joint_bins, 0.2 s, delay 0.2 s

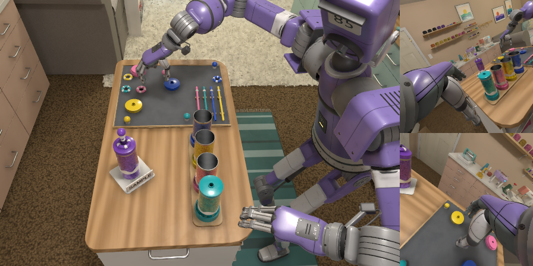R joints 116 67 -89 107 64 -68 51, 551 -299 150, 0 0 -100, 99 -11 0, 65, tips 15 7 125, 24 87 126, 6 87 125, -10 40 66. L joints 20 52 44 124 98 -85 -8, 382 321 222, 21 -36 -91, -80 47 -37, 96, tips 15 12 123, 21 -106 124, 4 -106 125, -13 -107 122. Torso joints 455. Base. Camera 622 542 849, -18 -62 -76, -97 23 5

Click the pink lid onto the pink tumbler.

119 129 129 105 126 138 124 227 128 128 128 128 128 128 128 128 128 128 128 128 128 128 128 128 128 128 128 255 128 128 128 128 128 128 128 128 128 128 128 128 128 128 128 128
